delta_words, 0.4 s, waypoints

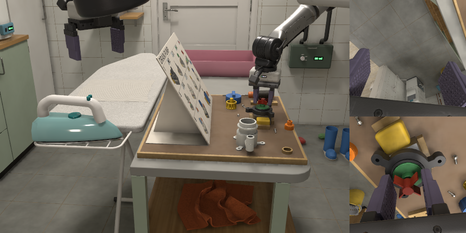R 291 426 1192, 0 100 0, -93 -1 37, 36. L -173 172 816, 0 100 0, 77 0 64, 94. Base. Camera 523, -1 38 93, 100 1 0

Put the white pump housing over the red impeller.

R left 5 up 45 near 11 open 24 L right 0 B500500500
